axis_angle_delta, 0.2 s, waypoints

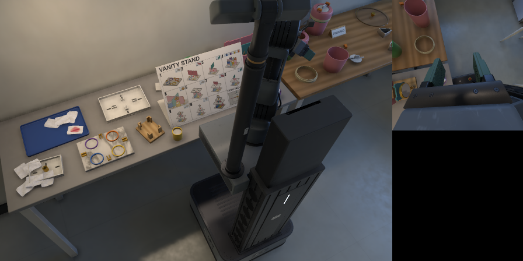R 232 -329 318, -27 -74 -62, -95 9 31, 60. Base. Camera -535 555 1219, 53 -26 -81, -42 -91 1

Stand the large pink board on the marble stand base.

position: 5.0 0.4 -2.0; rotation: 0.29 -0.94 0.17 2.6; gripper: 3.0
base: 0.0 0.0 0.0
